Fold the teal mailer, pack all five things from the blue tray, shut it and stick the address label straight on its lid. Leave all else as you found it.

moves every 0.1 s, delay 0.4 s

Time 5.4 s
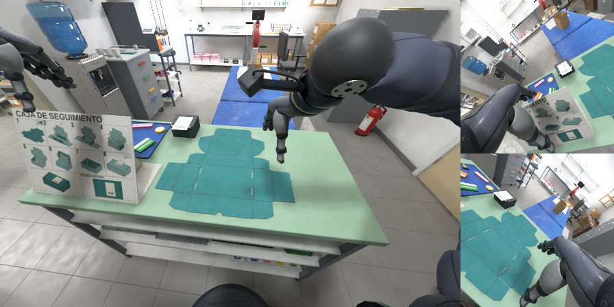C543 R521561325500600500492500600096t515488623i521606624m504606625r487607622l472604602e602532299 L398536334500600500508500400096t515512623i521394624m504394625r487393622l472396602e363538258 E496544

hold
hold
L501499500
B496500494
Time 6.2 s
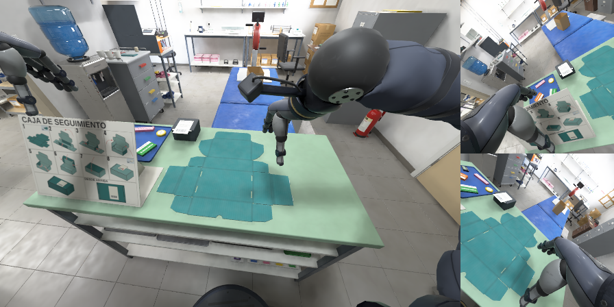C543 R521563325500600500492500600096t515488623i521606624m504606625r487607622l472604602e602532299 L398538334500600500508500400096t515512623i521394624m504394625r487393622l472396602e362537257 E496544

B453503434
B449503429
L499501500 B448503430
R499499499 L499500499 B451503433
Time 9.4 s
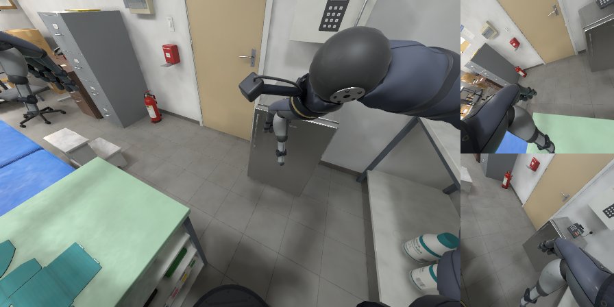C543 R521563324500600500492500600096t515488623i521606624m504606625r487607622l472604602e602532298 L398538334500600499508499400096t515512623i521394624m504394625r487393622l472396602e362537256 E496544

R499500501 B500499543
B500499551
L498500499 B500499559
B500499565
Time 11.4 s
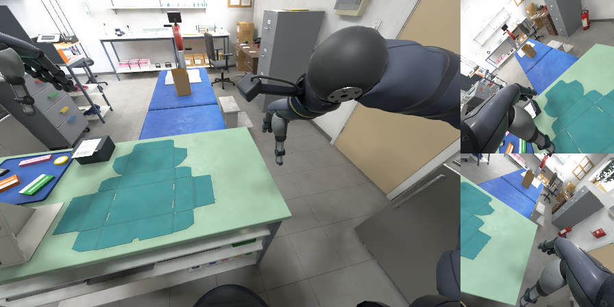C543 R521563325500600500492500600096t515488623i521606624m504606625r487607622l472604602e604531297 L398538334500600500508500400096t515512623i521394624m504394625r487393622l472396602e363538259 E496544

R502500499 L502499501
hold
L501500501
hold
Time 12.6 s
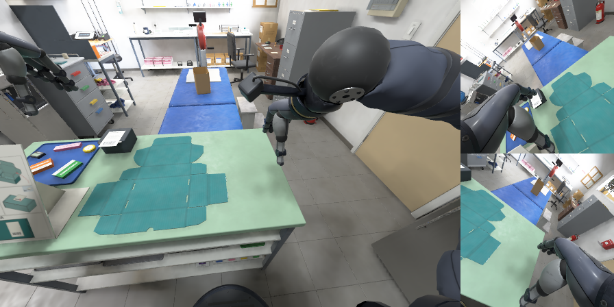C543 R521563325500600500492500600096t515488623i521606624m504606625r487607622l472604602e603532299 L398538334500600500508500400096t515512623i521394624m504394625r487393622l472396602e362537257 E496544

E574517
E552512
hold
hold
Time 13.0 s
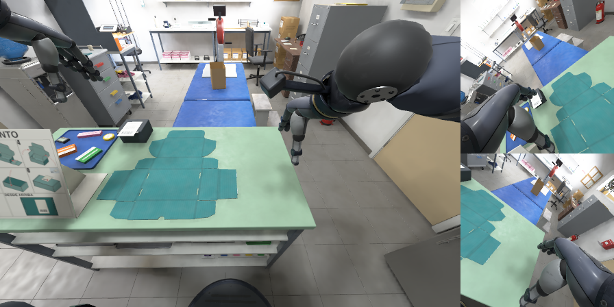C545 R534562321500600500506500600096t515488623i521606624m504606625r487607622l472604602e611531284 L413537346500600500494500400096t515512623i521394624m504394625r487393622l472396602e367537275 E503546

hold
hold
hold
hold
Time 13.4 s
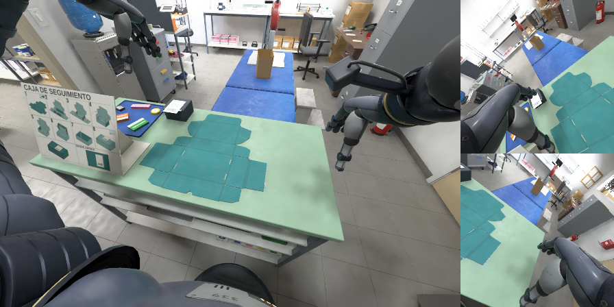C548 R552561311500600500528500596096t515488623i521606624m504606625r487607622l472604602e620530258 L440536362500600500473500404096t515512623i521394624m504394625r487393622l472396602e380536302 E516548

hold
Li499500500m500505500r500501500
Li497500500m500529496r500518501l500505503
Li496500500m501553477r500547490l503533506
Li496500500m502551460r502562461l507560489
Li497500500m502530456r503543450l507556460
Lr502516459l502528455
Lm500501490l500503472
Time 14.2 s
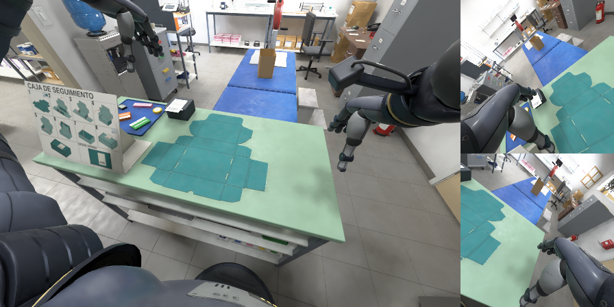C548 R553561310500600500528500596096t515488623i521606624m504606625r487607622l472604602e620530258 L441536362500600500472500404096t515512623i520394624m504404625r488398622l472397603e380536303 E516549

Lm500500497l501499492
Lr500500498l501500496
Ri499500500m500495500r500499500
Ri497500500m500471496r500482501l500495503 Lr500500499
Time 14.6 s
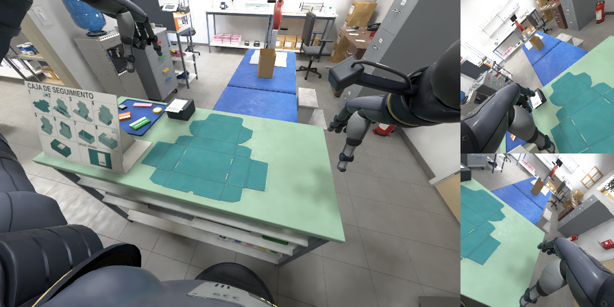C548 R553561310500600500528500596096t515488623i521606624m504606625r487607622l472604602e620530258 L441536362500600500472500404072t515512623i516395624m506456577r490460573l478463571e380536303 E516549

Ri495500500m501447477r501452490l503467506
Rm502448460r502438461l507440489
Ri497500500m502470456r502458450l507444460
Rr501484463l502472455
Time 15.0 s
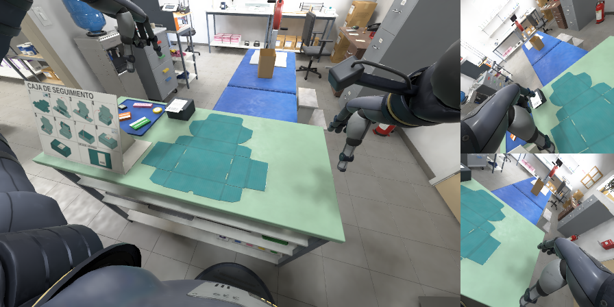C548 R553561310500600500528500596096t515488623i521606624m504605625r487606622l472604602e620530258 L441536362500600500472500404071t515512623i515396624m506456575r490460567l479461561e380536303 E516549

Rm500499489r501498482l500497472
Rm500500497
R499501500500499500500t500503501i500493502r500500495l501500496 L499501499t500497501i500503501
R491511501499493500500t500511501i500485501 L494512496499504501500t500489501i500512501
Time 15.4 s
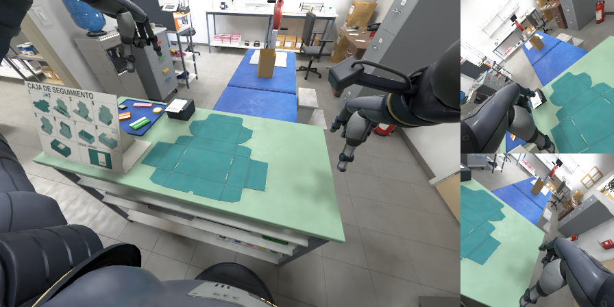C548 R553561310500600500528500596072t515488623i516604624m506545586r489542586l478543590e620530258 L441536362500600500472500404071t515512623i515396624m506456575r490460566l479461560e380536303 E516549

R480523502497485500500t500511501i500485498 L488525492499508501500t500489501i500512501
R471534503496478499500t500512500i500490494 L481537489498511501500t500489500i500511496
R465540503496474499500t500509495i500495493 L476545486497513501500t500491496i500506495
R462544503496472499500t500506497 L475548485497514502500t500494497i500504493
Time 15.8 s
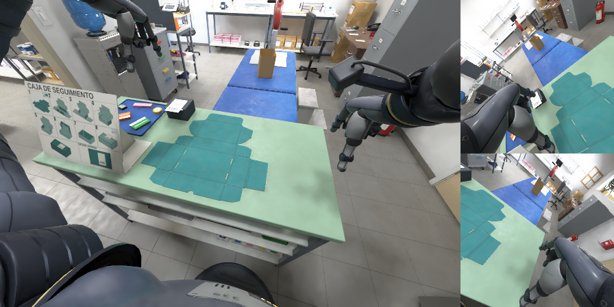C548 R553561310500600500528500596070t515488623i515603624m506544575r490540568l478540562e620530258 L441537362500600500472500404070t515512623i515397625m506456575r490460566l479461560e380536303 E516549

R462544503496471500500t500504495i500500499e487524523 L476549484498515502500t500495494
R463544503496471500500t500504502i500495500m500500499r500501499l500500499e487524522 L476549484498515502500t500494501i500505500m500500499r500500499l500500499
R463545503496471500500t500499500i499500500m500499500r500501500e483524523 L476549484497515502500t500501501i499500500m500501500r500500499
R466548503496474500500t499500497i500501500e482529522 L476549484497515502500t500500498r500500501
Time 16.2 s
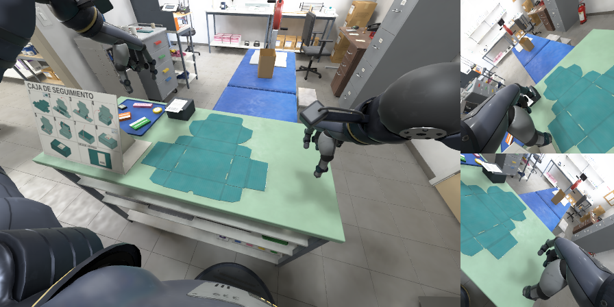C548 R541575311502600495498505600046t515504624i515586620m506544574r490540566l479539560e618537265 L433552358498600497457496410047t515497624i516413622m506456575r490460566l479461560e372544293 E516549

R471551503497478500500e483531518 L475549485497515502500t497501496r500500501e494503482
R481553501498486500500 L476548484497515502500t499500496e494505473
R492552501499493500500t500500499m500501500 L477549484498515501500m500499500e495504475
R498543500e499517500 L480550486498513501500l500500501e497503481
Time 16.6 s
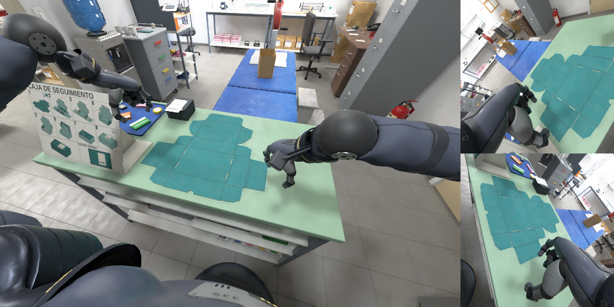C548 R525594312507599490455512589040t515508622i515583618m506544574r490540566l478539559e611548275 L423573351493600494438491422040t515491622i515417619m506456574r490460566l479461559e364551277 E516549

R500532499e500519497 L484552489499510501500
R500518500 L490551494500506501500
L495549497
L499540499500501500500
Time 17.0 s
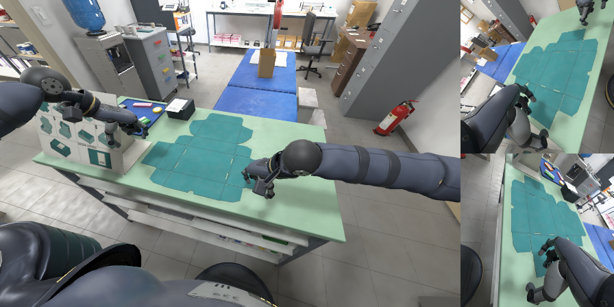C548 R516617313511599487436516575041t515508618i515585619m506543574r490541566l478539559e605561281 L412595343489599492422486439041t514492617i515414619m506457574r490460566l479461559e361553265 E516549

R500500500 L499530499
L500516500
hold
hold
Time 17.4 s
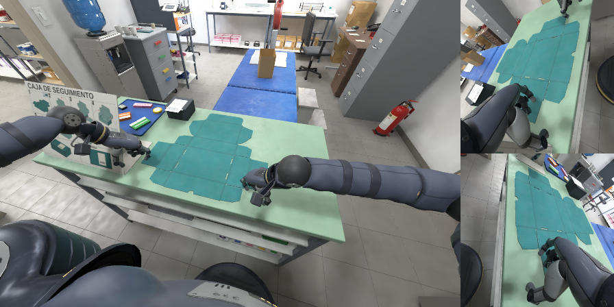C548 R516626313510599488436516575041t515508618i515585619m506544574r490541566l478539559e605566280 L407618340487599492417485447042t515492617i515414619m506456574r490460567l478461560e361553263 E516549

hold
hold
R500506499500499500500 L500505499
R500512499 L500512498500501501500
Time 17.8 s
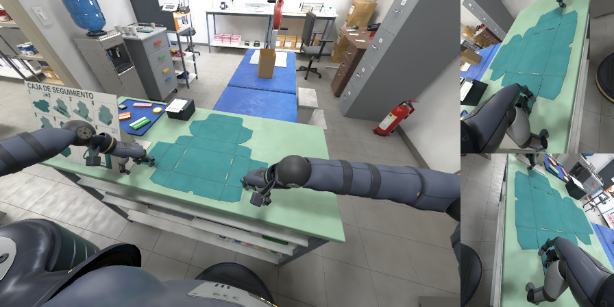C548 R516626313510599488436516575041t515508618i515585619m506544574r490541566l478539559e605566280 L407626340487599492416485448042t515492617i515414619m506456574r490460567l478461560e361553264 E516549

R501514499500499501500 L499514498
R501513499 L499513499
R501508499 L500508499
L500505499499501500500
L499505499i501498501
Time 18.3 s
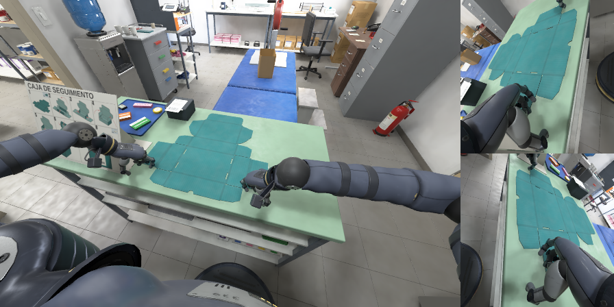C548 R516629313510599488436516575041t515508618i515585619m506544574r490541566l478539559e605568280 L407629340487599492416484448042t515492617i515414619m506456574r490460567l478461560e361553265 E516549

hold
R500504499i500501501 L500504499
R497502502499503498500 L504501501499499501500i501497501
R495499506499506498500i500502501 L508499503499498501500
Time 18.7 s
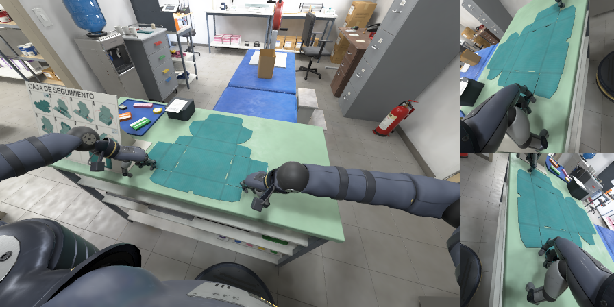C548 R516631313509599489435514575041t515508618i515585618m506544574r490541566l478539559e605570280 L407631340487599493416485448041t515492617i514416618m506456574r490460567l478461560e361553266 E516549

R494499507499506499500 L508499504
R498500505499504500500 L507499503499500501500
R510500500499498500500 L514500500499503501500
R524500497500492500500i500502500 L522500498500506500500
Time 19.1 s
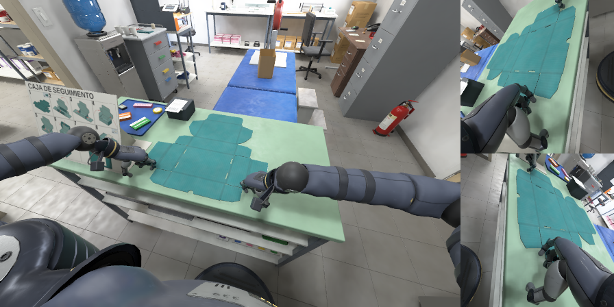C548 R515631314509599489436514576040t515508618i515583618m506544574r490541566l478539559e604570280 L407631340487599493416485448041t515492617i515416618m506456574r490460567l478461560e361553266 E516549

R533500496500488500500i500501500 L529500497500508500500
R536501495500487500500e526486475 L533500496500508500500
R536501495500488500500 L534501495500507500500
R536500495499489500500i500499500 L534501495500504500500
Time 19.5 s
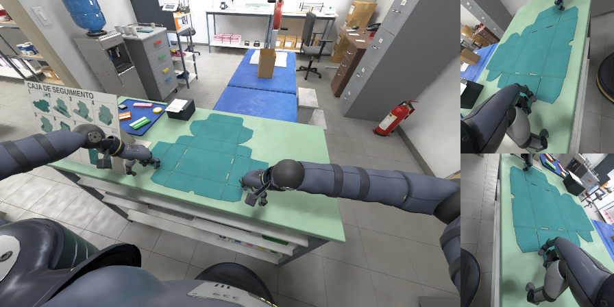C548 R516631315509599488439515578042t515508618i515586618m506544574r490541566l478539559e604570280 L412631341486599492416484449042t515492617i515415618m506456574r490460567l478461560e362553269 E516549

R536500495499489500500 L535501494500502500500i500496501
R536501495500489500500i500499500 L535501494
R536501495500490499500 L535501494
R535500495500491499500 L534501494
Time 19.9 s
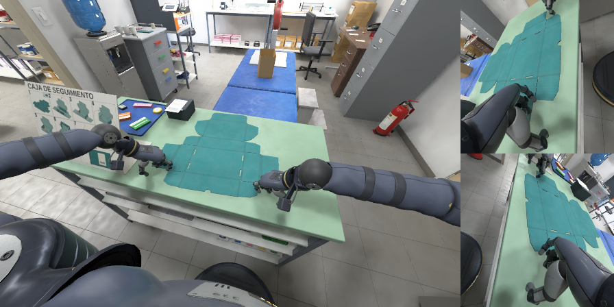C548 R531631313511599490426515566042t515508618i515587618m506544574r490541566l478539559e615565269 L425631340486599494410484458041t515492617i515416618m506456574r490460567l478461560e363554275 E516549

R535500495500493500500 L534501494i500497500
R535501495500494500500i500499500 L535501494e513501526
R535501494499495500500 L535501494e516501527
R534500493499497500500 L534501494i500498500e516501526
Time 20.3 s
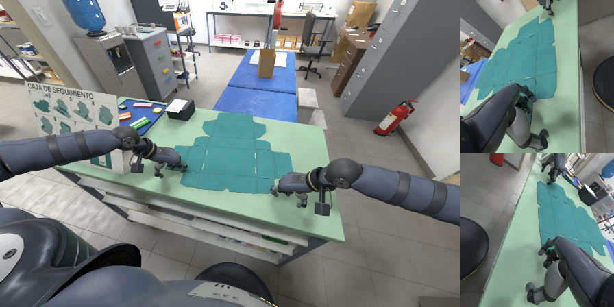C548 R546631311513599492416515553042t515508617i515586618m506544574r490541566l478539559e623562257 L440631337486599494410484460042t515492617i515414619m506456574r490460567l478461560e366555284 E516549

R530500494 L530501494
R524501495500499499500 L524501495
R513501497 L514501497
R504500499
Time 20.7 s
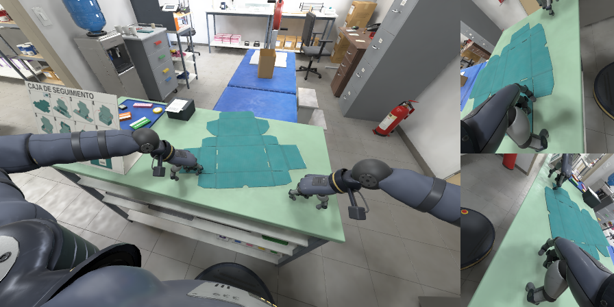C548 R562631308513599493412515545041t515508617i515586618m506544574r490541566l478539559e629561245 L455631335486599494410484460042t515492617i515414619m506456574r490460567l478461560e372556294 E516549

hold
hold
R500487501500501500500 Li500499500
R499474506500503500500e501487501
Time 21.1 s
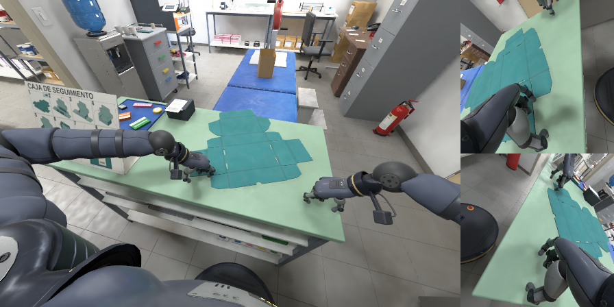C548 R572631306514599494411515543041t515508617i515585618m506544574r490541566l478539559e631560238 L465631332486599494410484460042t515492617i515414618m506456574r490460567l478461560e377557302 E516549

R497477523500509500500
R494487542500516500500
R493494554499521500500
R493496558500524500500
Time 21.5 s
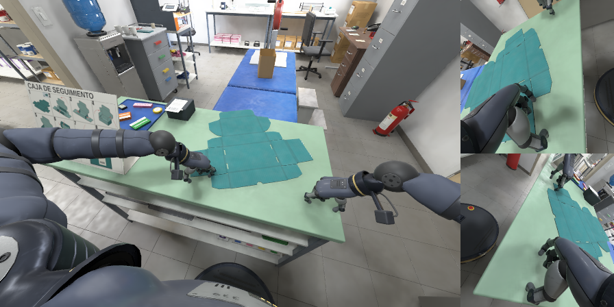C548 R572629306514599493411515544041t515508617i515585618m506544574r490541566l478539559e631559237 L466631332486599494410485460042t515492617i515414618m506456574r490460567l478461560e377557302 E516549

R493497558500524500500 Li501500500
R493497558501524500500e478495542 Li500500499
R493497559501524499500 Li500501500
R494497559501524499500
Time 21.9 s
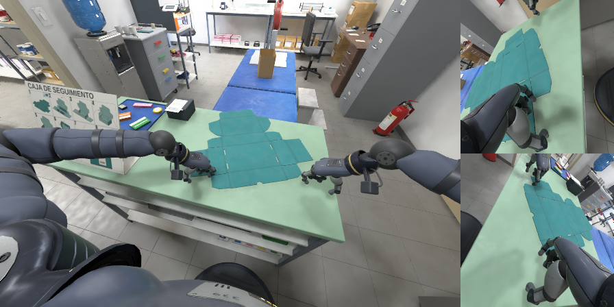C548 R570621322512599490423516562041t515508617i515585618m506544574r490541566l478539559e628556249 L466631332486599494410485460042t515492617i515414618m506456574r490460567l478461560e377557302 E516549

R493497559501524500500
R493497558501524500500
R493498557501524499500e456497540
R494500554501523499500
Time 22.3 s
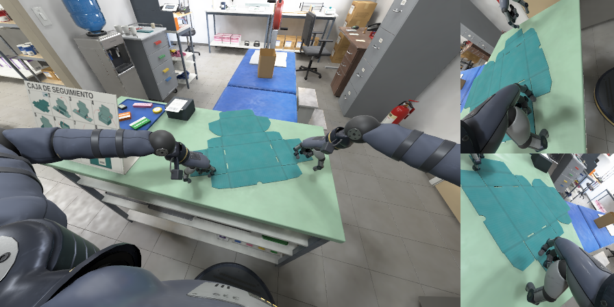C548 R567620347507599486450516585041t515508617i515585618m506544574r490541566l478539559e618555267 L465630332486599494410484460042t515492617i515414618m506456574r490460567l478461560e377557302 E516549

R495509542501517499500
R497520526500511499500 L500500500i499500500
R500522512
R501520503501502500500
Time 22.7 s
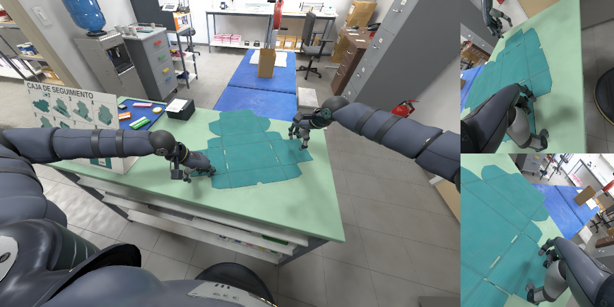C548 R564619372502599484484516597041t515508617i515585618m506544574r490541566l478539559e601555285 L465631332486599494410484460042t515492617i515415618m506456574r490460567l478461560e377557302 E516549

R501517500 Li500500501
R500513500
R500508500
Li500499500
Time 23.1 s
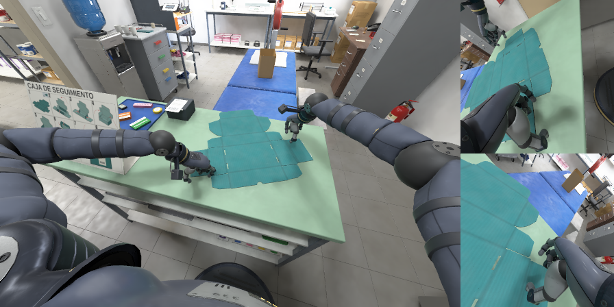C548 R562625385499599483501517599041t515508617i515585618m506544574r490541566l478539559e587560293 L466631332486599494410484460042t515492617i515415618m506456574r490460567l478461560e378557302 E516549

Ri500501500
hold
hold
hold
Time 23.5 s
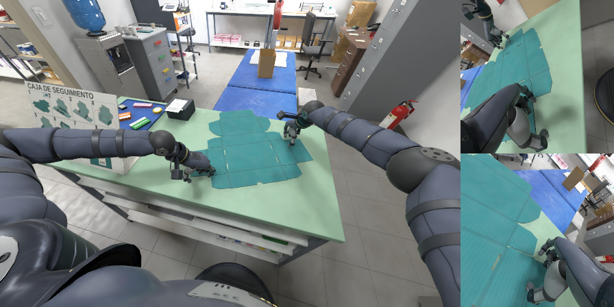C548 R562630385499599484502516599041t515508617i515585618m506544574r490541566l478539559e586563294 L465631332486599494410485460041t515492617i515415619m506456574r490460567l478461560e377557302 E516549

R498501496500498500500 L502501501
R496501492500497500500 L503501502i501499500
R496501493500497500500 L502500502
R498500495
R501500494499498500500 Li500498500
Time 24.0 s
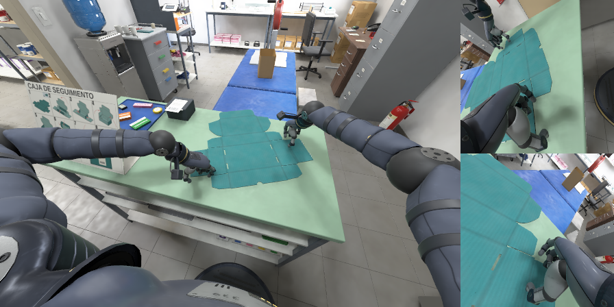C548 R562631385499599485502515599041t515508618i515585618m506544574r490541566l478539559e586563294 L466631332486599494410485460041t515492617i515415618m506456574r490460567l478461560e377557302 E516549

R505500491499497500500 Li500498500
R510501486500495500500
R513501481500493500500e523495486
R516501475499491500500 Li499498500
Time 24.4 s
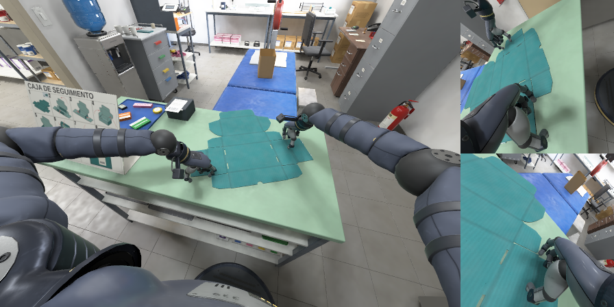C548 R561631382500599485498515599042t515508618i515586618m506544574r490541566l478539559e589563292 L466631333486599494410484460041t515492617i516415618m506456574r490460567l478461560e378557303 E516549

R517501471499490500500i500497501 L500501500
R517502468500490500500i501497501 L499501499
R517502466499490500500 Li500497500
R515502464499492500500
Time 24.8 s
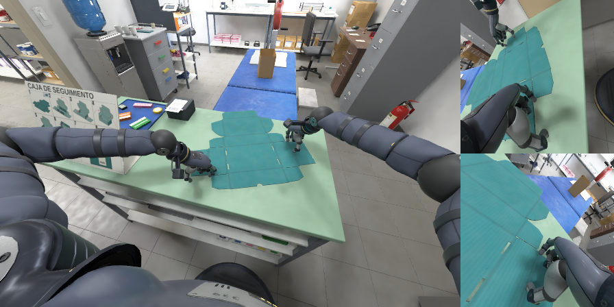C548 R565630376502599485489515598042t515508618i515588618m506544574r490541566l478539559e596561288 L466631333486599494410484460041t515492617i516415618m506456574r490460567l478461560e378557303 E516549

R513502464499494500500i501497500
R510502465499495500500e521494474 L499500500
R508502467499495501500
R506501471498496501500
